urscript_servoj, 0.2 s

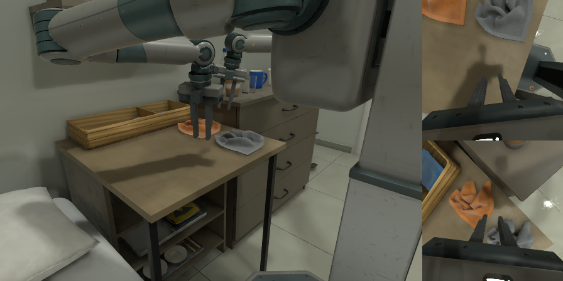R joints 70 51 -79 119 -111 85 -59, 563 -241 882, 17 5 -98, -79 -58 -17, 31. L joints 81 24 -101 131 69 -82 42, 411 37 861, 6 -7 -100, -92 -40 -3, 32. Torso joints 716. Base. Camera -176 597 1160, 65 -67 -37, -72 -70 -1
servoj([1.2253, 0.8825, -1.3850, 2.0691, -1.9418, 1.4836, -1.0319]) # right
rq_move(193) # right
servoj([1.4114, 0.4148, -1.7596, 2.2837, 1.2123, -1.4316, 0.7403]) # left
rq_move(191) # left
set_torso([0.716])
set_base([0.000, 0.000, 0.0000])

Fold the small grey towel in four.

servoj([1.1894, 0.9677, -1.4036, 2.1715, -1.9318, 1.4677, -1.1116]) # right
servoj([1.3982, 0.2378, -1.7763, 2.2406, 1.1997, -1.4768, 0.7515]) # left
set_base([0.000, 0.000, -0.0001])
